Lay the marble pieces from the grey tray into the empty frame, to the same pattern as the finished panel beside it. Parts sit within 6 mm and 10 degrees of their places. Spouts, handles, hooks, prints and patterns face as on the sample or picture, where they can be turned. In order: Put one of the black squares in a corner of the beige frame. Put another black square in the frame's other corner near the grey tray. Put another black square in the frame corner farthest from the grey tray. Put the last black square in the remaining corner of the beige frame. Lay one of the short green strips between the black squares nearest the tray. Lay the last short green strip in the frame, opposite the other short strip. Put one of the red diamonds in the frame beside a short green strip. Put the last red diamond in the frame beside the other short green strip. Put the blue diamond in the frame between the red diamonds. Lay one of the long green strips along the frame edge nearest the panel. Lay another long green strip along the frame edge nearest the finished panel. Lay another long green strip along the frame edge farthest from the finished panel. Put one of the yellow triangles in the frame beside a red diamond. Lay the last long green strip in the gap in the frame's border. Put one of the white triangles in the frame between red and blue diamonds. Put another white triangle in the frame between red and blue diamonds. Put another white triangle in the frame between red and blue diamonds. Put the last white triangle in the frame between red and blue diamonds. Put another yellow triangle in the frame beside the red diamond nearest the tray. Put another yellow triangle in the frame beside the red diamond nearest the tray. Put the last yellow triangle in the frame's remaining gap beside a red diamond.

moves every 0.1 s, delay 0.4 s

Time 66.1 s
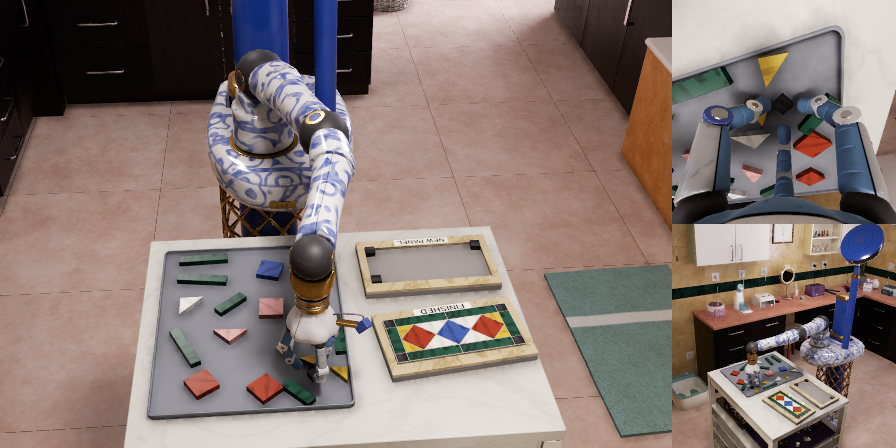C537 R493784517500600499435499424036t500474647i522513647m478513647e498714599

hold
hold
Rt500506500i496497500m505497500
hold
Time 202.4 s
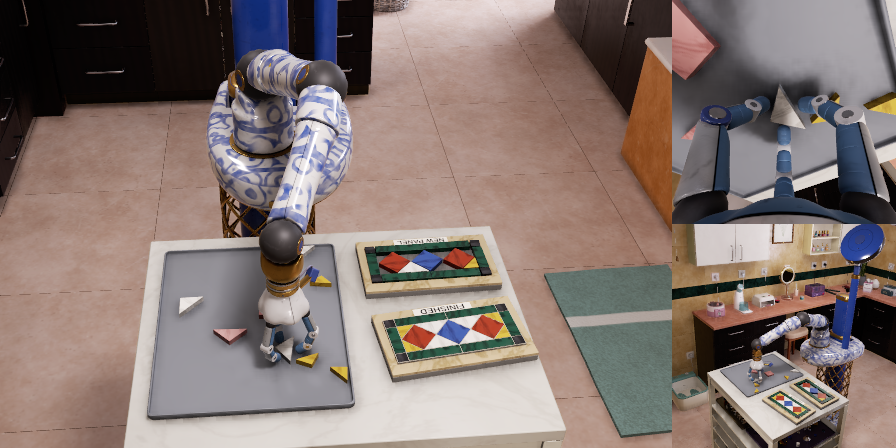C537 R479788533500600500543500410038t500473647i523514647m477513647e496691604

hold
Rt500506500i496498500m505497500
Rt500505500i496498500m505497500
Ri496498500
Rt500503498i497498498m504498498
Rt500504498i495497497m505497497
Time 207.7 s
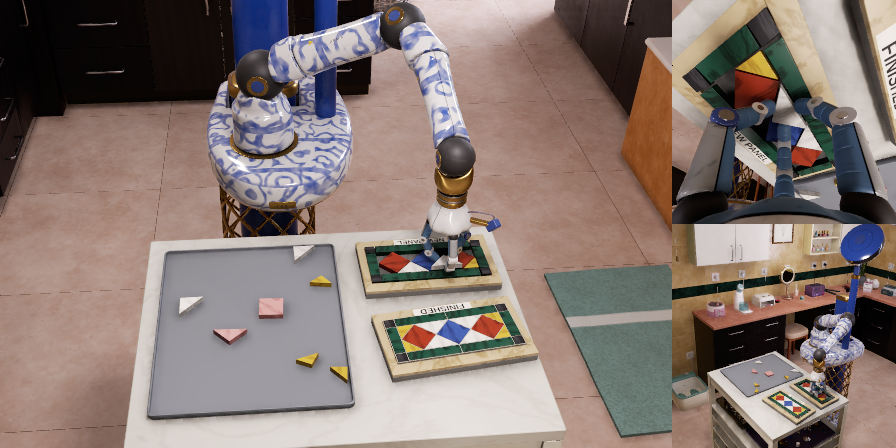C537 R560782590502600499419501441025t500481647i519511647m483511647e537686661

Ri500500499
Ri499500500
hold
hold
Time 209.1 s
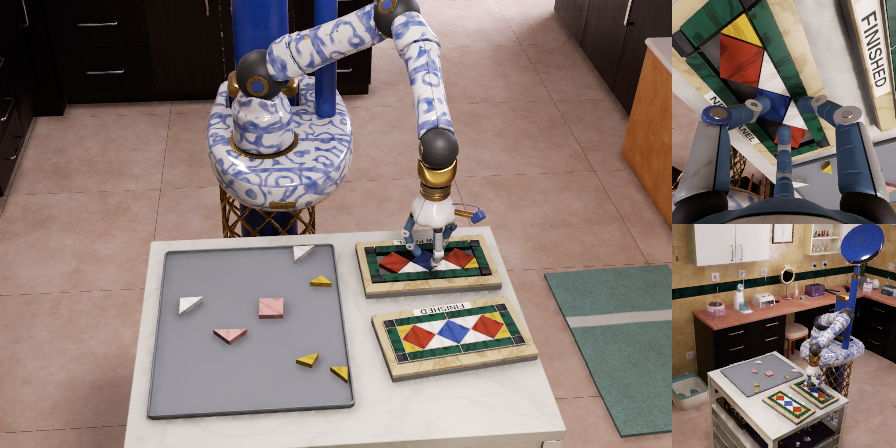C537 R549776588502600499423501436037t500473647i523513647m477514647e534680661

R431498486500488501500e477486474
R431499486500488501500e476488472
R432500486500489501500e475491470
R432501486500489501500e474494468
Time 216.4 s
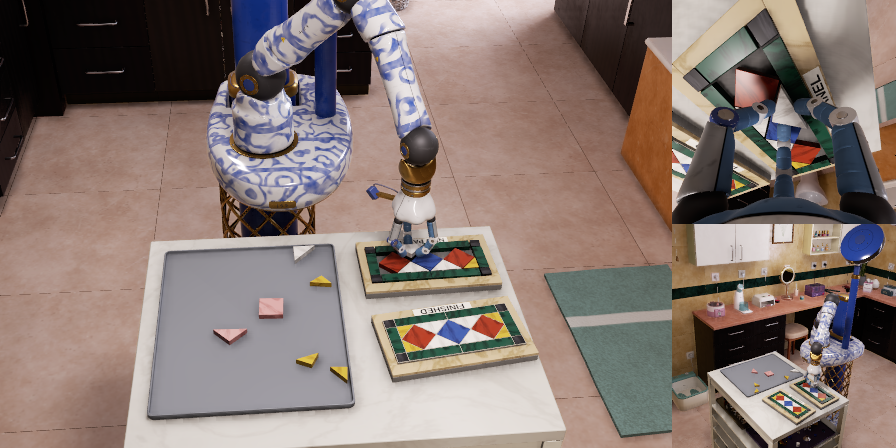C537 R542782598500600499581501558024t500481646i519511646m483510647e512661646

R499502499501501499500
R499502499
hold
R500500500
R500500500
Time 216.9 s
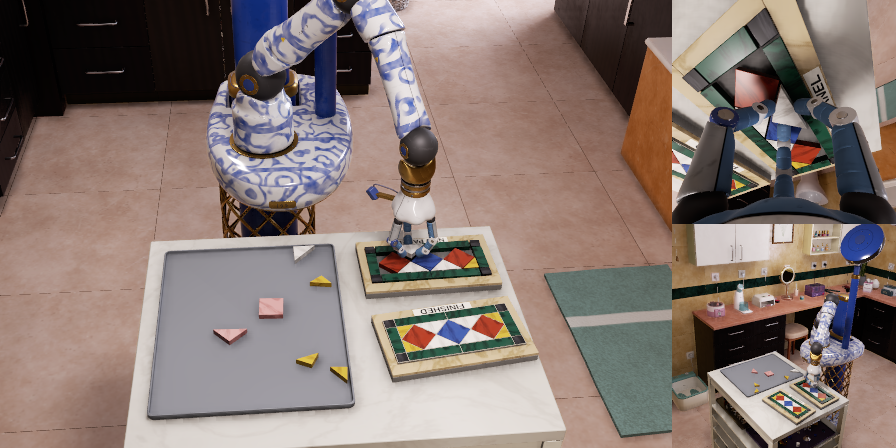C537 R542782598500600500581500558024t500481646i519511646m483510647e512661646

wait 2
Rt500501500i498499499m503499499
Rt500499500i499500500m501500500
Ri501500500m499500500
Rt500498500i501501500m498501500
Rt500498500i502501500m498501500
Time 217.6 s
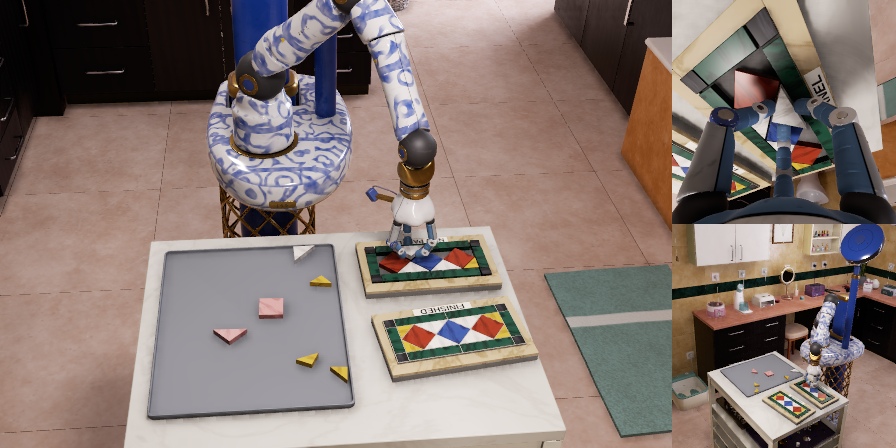C537 R542783598501600500582499558024t500481646i519511646m483510647e512661645

Rm498501500
Rt500498500m498501500
Ri499500500
Ri499500500
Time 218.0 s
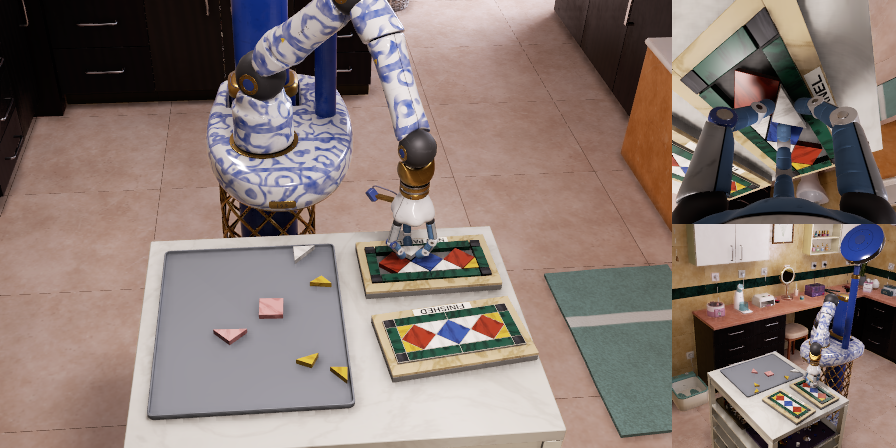C537 R542783598501600500582499558027t500479647i520511647m482510647e512661645

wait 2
R500496500t500497500i503501500m497502500
R498491500
R490487502500504500500t500497500
R479484505501508501500
R464484508503514502500
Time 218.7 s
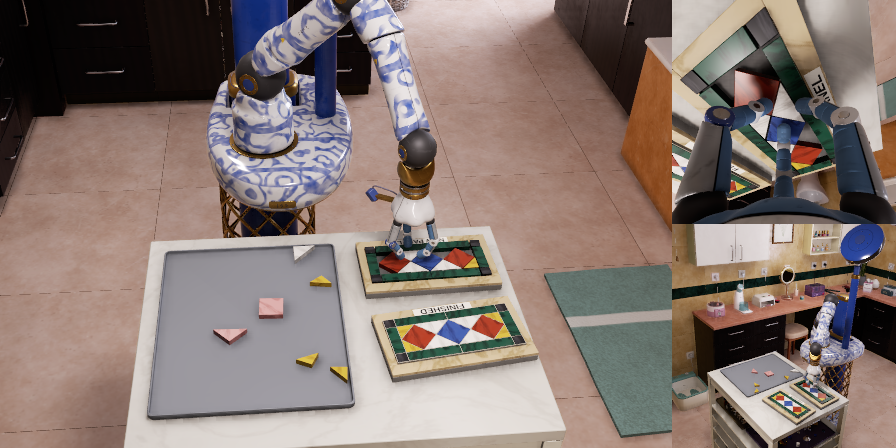C537 R542783598501600500582499558031t500477647i520512647m479512647e512661645

R450487510504520502500
R439492513504524503500e475483508
R432496514504527504500e477485507
R430501515504528504500e479489502
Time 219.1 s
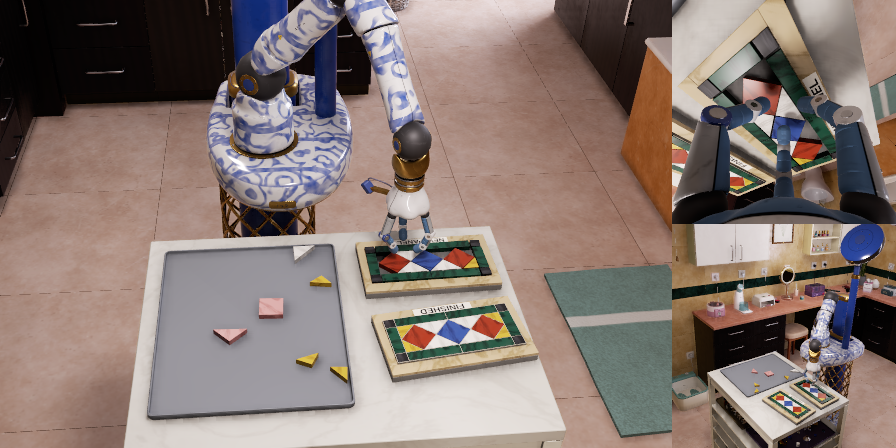C537 R539779598501600500584499554037t500473647i523513647m477513647e508657647

R431506514504527505500
R439510513504524505500
R450513511503520505500
R464515508502514504500
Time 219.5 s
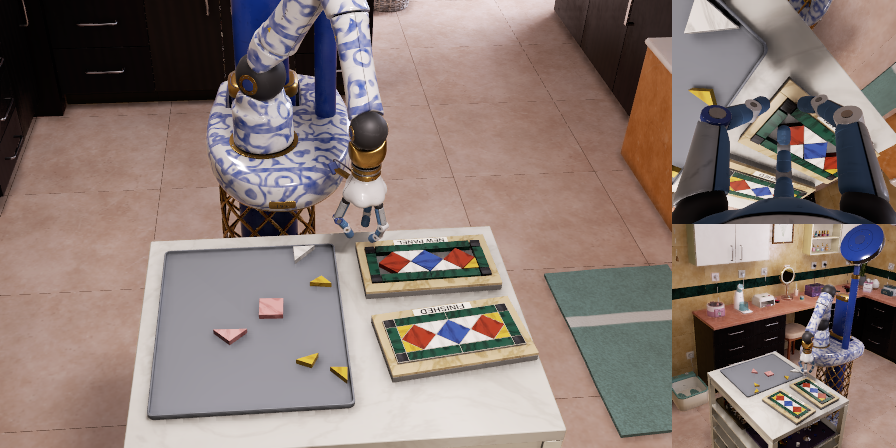C537 R517774603499600506596500527038t500473647i523513647m476513647e498650650

R478514504501509503500
R490510502
R497505501
R500502501500500500500
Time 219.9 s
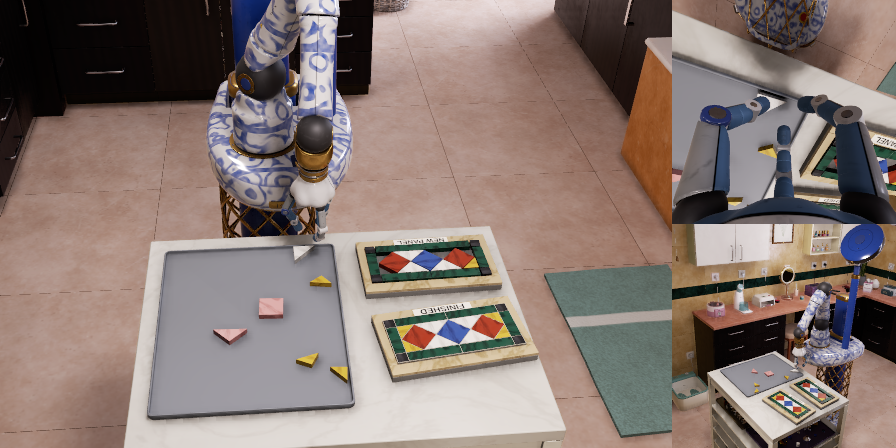C537 R488778610497599512599505487038t500473647i523513647m476513647e491648647

R500500500
hold
hold
hold
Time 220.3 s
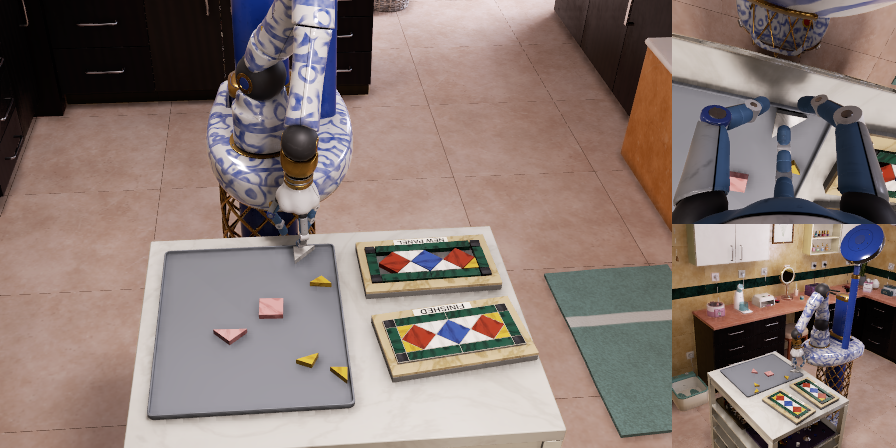C537 R482782611496599513598507479038t500473647i523513647m476513647e492650643

R500505500
R499509500
R499508500
R500504499
R501502494
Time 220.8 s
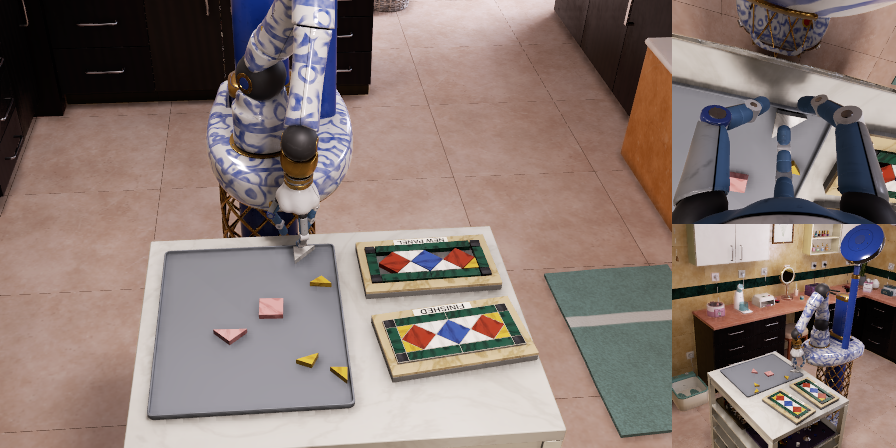C537 R482782611496599513598507479038t500473647i523513647m476513647e492650643

R503501489
R504501486501500500500m499501500e507507495
R503501487m498501500e507507495
R502501492e504504496
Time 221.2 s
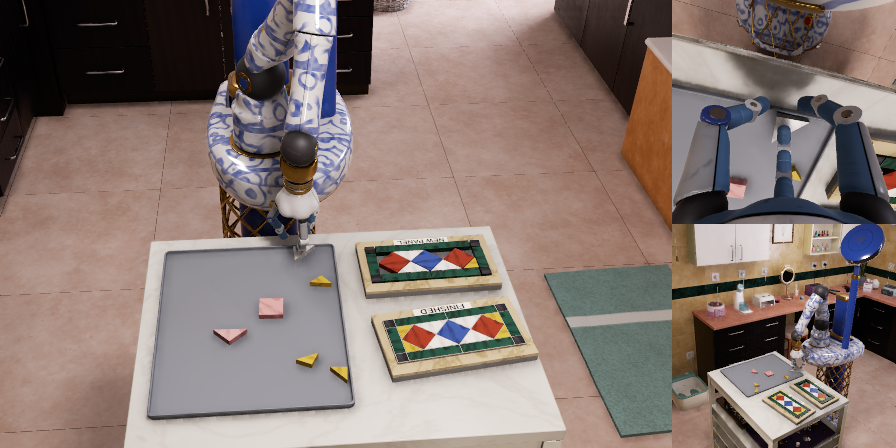C537 R482785611496599513598507479037t500473647i523513647m477513647e493652640

Rm496502501
R500500500
hold
hold
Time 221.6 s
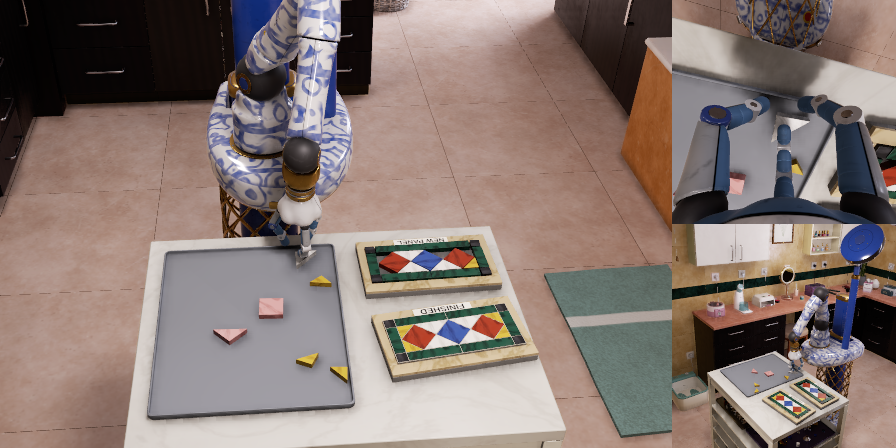C537 R483785606495599514598507479036t500473647i523513647m479512646e495654638

R500495500m497502502
R500491500500501500500
R500492499499507501500m500500501
R500496498498515502500m501499500
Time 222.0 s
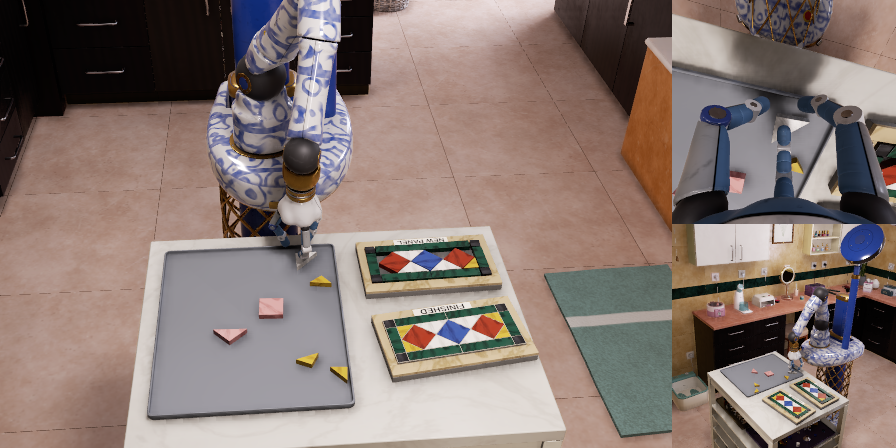C537 R483785605496599514598507479037t500473647i523513647m478513646e495654638

R501499496496527503500m502499499
R501500495495536503500
R502500495495544503500e513504506
R502500494494548503500e516505507
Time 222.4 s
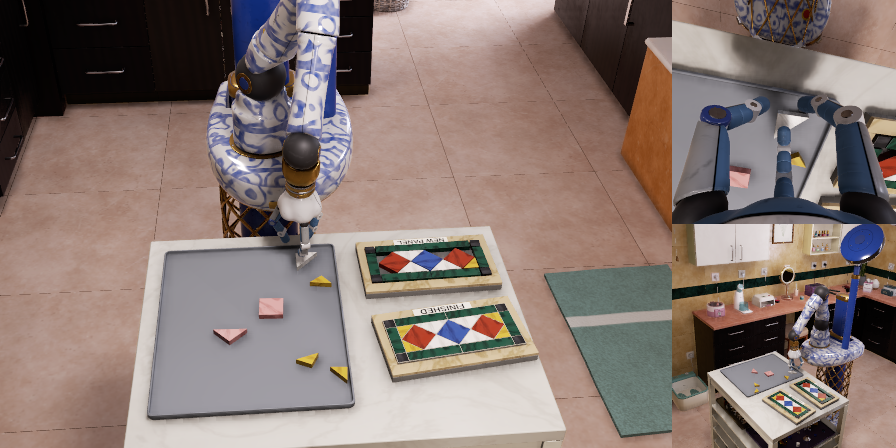C537 R483783605496599513596508472039t500473647i523513647m475514648e494653640

R503501493494550502500e515505506
R502501493494550501500e513505505
R501502494495544500500e511505504
R501502496496536500500
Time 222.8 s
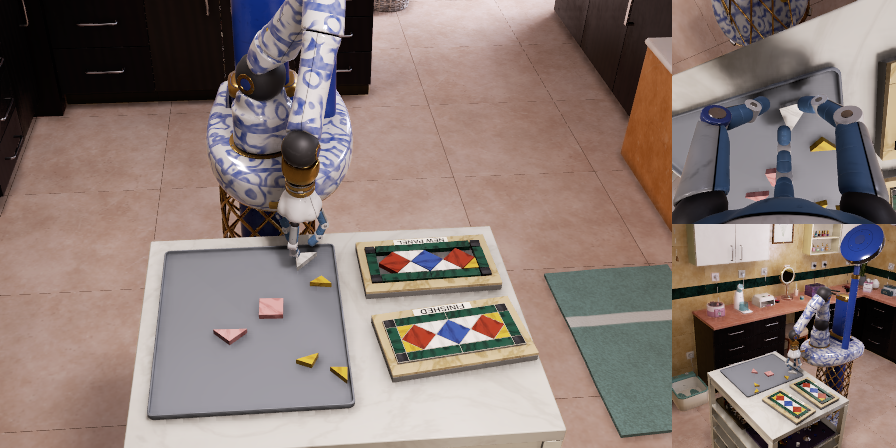C537 R484783603498600509566508425038t500473647i523513647m477514647e498653642

R501502497498525500500
R501501498499515500500
R500502499499507500500
hold
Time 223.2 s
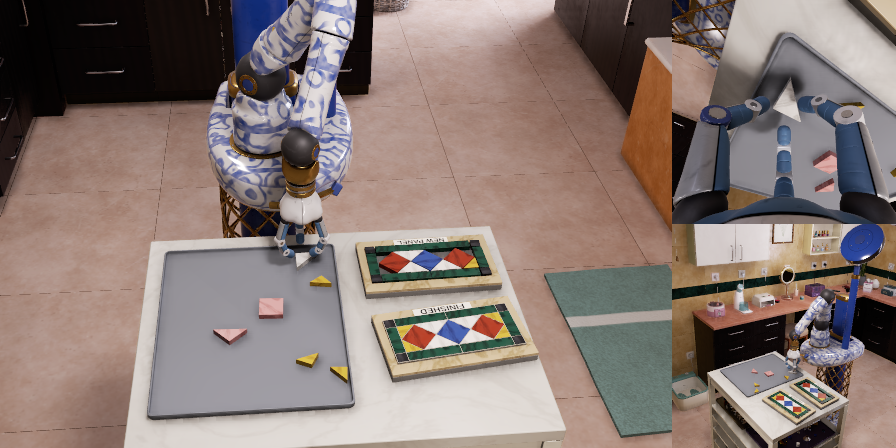C537 R485783600500600502511502401038t500473647i523513647m477513647e504656644

hold
R500500500
hold
hold
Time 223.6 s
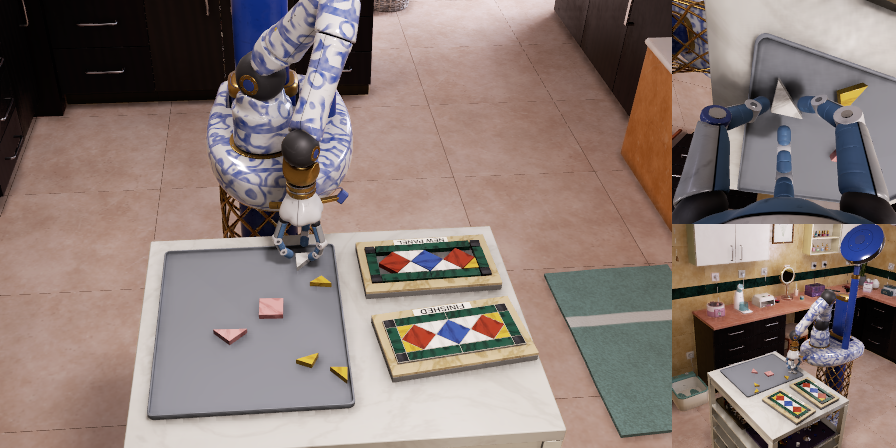C537 R485784599500600500484500401038t500473647i523513647m477513647e506657644

hold
R500506501
R500512502
R500512502
R500507501
R500503500
hold
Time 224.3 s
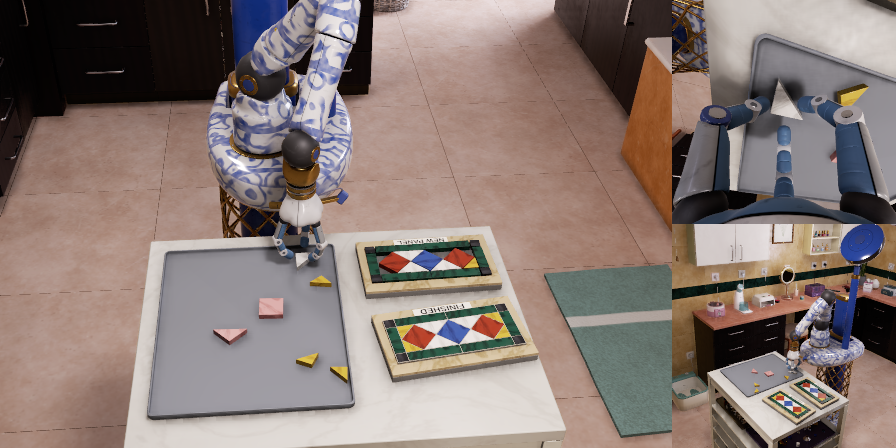C537 R486784599500600500484500401038t500473647i523513647m477513647e506657643

hold
Ri500501500
Rt500503500i497499500m502499500
Rt500505500i495498500m504497500
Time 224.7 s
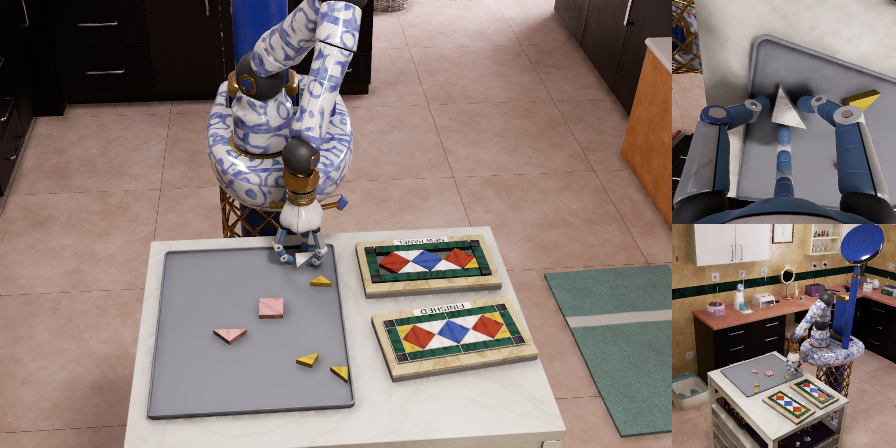C537 R485789599500600500484500401038t500473647i523513647m477513647e506659641

Rt500505500
Rt500505500i495497500m504497500
Rt500505500i496497500m505498500
Rt500505500i496497500m505498500
Rt500502498i497498498m503499498
Rt500503498i495497497m504497497
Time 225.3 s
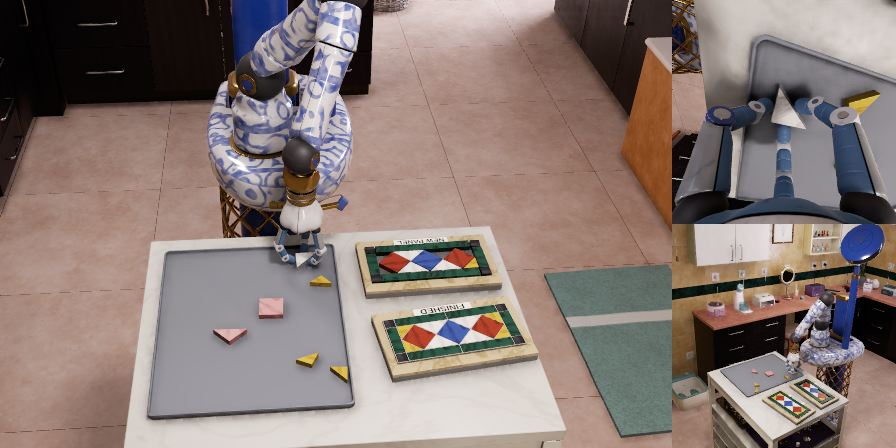C537 R486789599500600500484500401029t500478647i519511647m480511647e506659641

hold
hold
R500496500m504499499
R500493500
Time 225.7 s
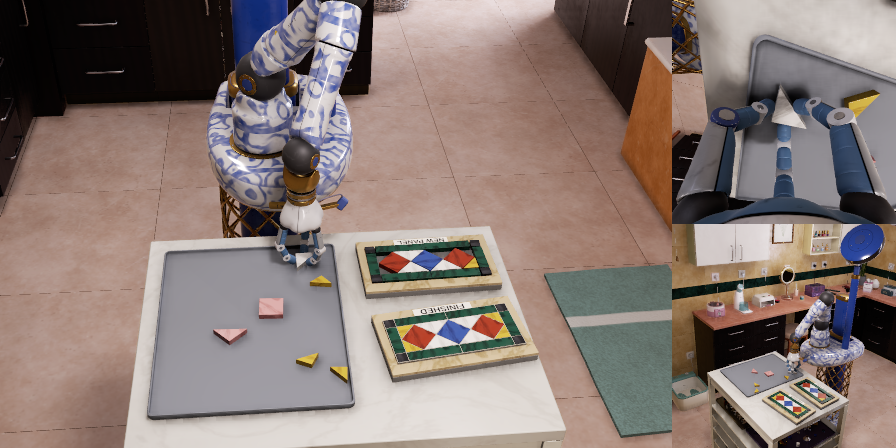C537 R486789599500600500484500401025t500480647i518511647m482511647e506659641

R502489500500499499500
R505486500500496499500
R511486500500490500500
R517488500500484501500
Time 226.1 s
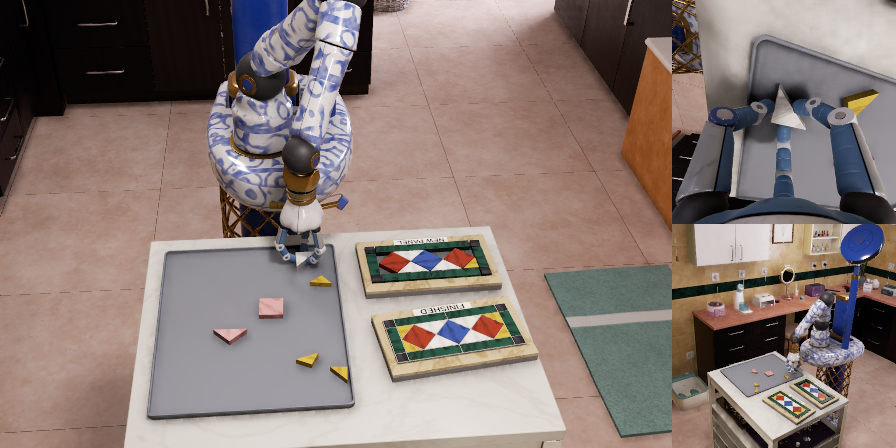C537 R486788599500600500484500401025t500480647i517510646m482510646e506659641

R525492500500477500500e505497513
R532495500500471500500
R539498500500465500500
R543499501500460500500
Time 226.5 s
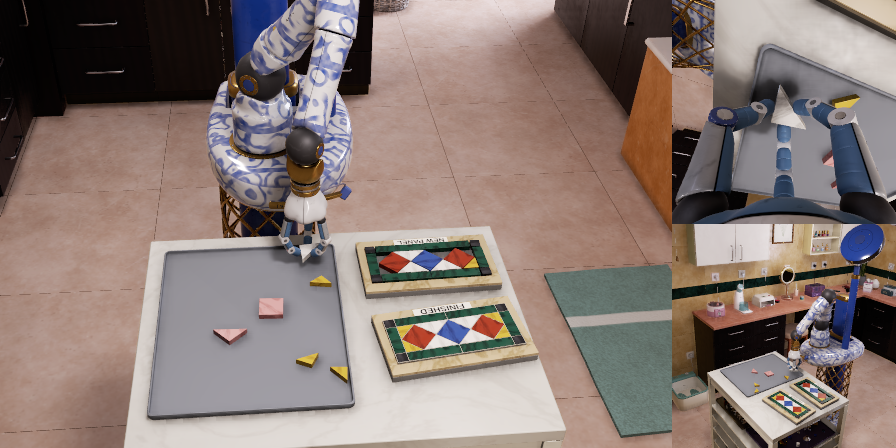C537 R489783599501600500494500400025t500480646i517510646m482510646e505656646

R545499501500458500500
R546499501500458499500e508505504
R547500500500457499500
R546500500500457499500
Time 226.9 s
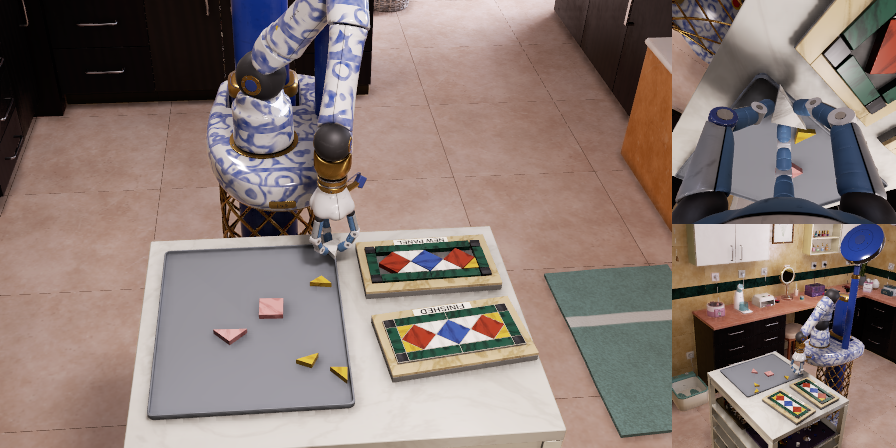C537 R501781599500600500532500405025t500480646i517510646m482510646e507655651

R546500501500458499500
R545500501500458500500
R546500500500458500500m503497498e511510497
R545500501500459499500e511511497
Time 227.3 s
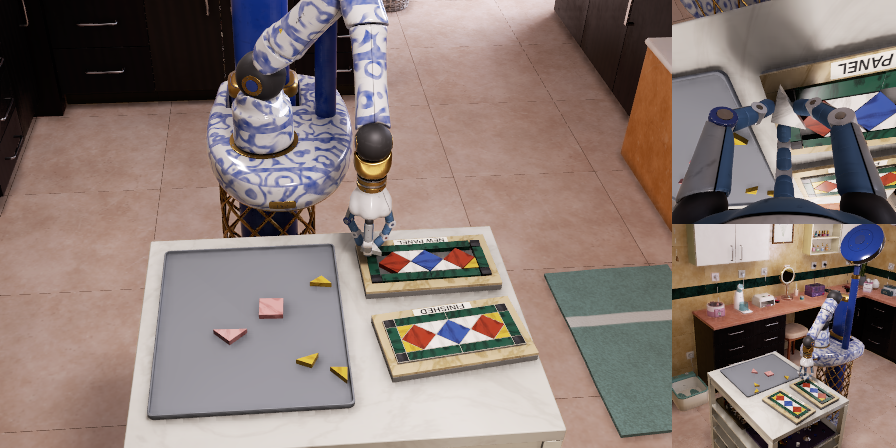C537 R520781600500600500582500442025t500480646i517510646m482510646e510657653

R541500501500462499500e510511495
R535501501500467499500e509510494
R528502500500474499500
R521502500500481499500
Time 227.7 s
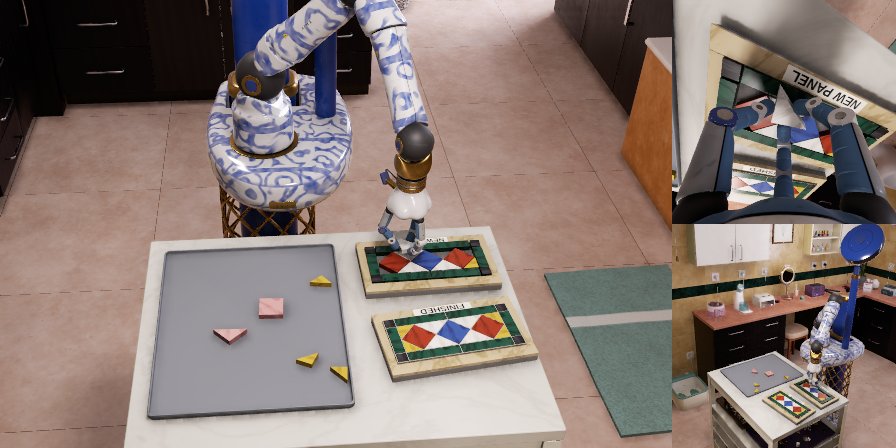C537 R542781600499600500600501509025t500480646i517510646m482510646e515661651

R513501500500488499500i496498499m504499499
R507501500500493500500
hold
hold
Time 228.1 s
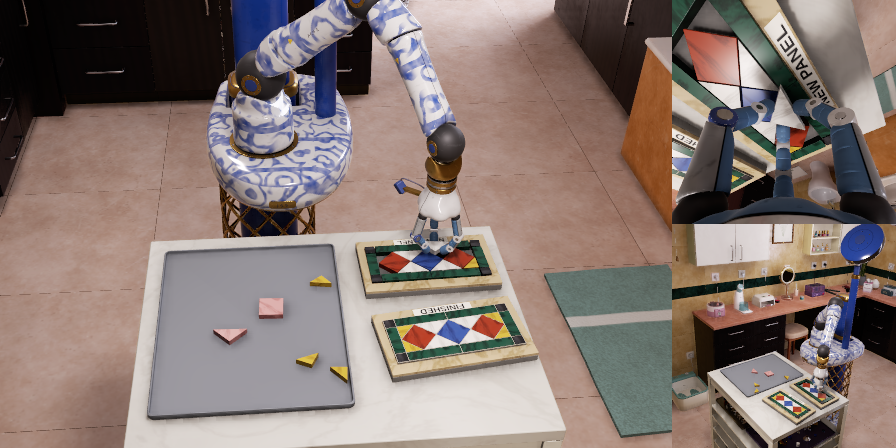C537 R555781600500600500588500548025t500480647i517510646m481509646e519665649

hold
R500500500500500499500
hold
hold
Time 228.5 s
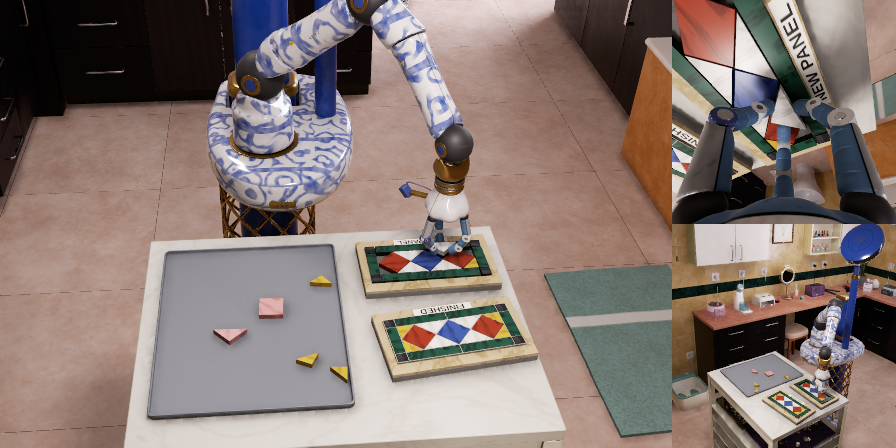C537 R559782600500600500581501559025t500480646i517511647m482510646e520667648

hold
R499501500
R499503500501499500500
Ri496497498
hold
R500500500
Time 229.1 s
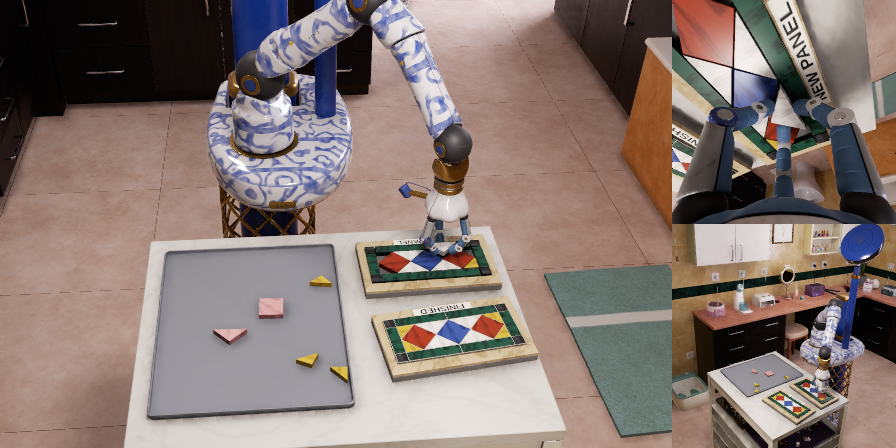C537 R559782600500600500581500559025t500480646i517511647m482510646e520667648

hold
hold
hold
Rt500501499i498498499m502499499
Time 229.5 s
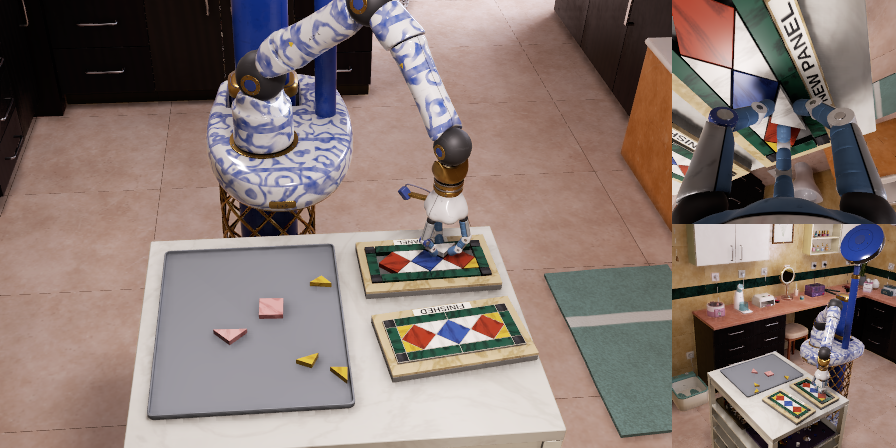C537 R559783600500600501580499560025t500480646i517510647m482510646e520667647

Rt500501500i499500500m501500500
Rt500499500i501501500m499501500
Rt500498500i501501500m498501500
Ri502501500
hold
Rt500499500
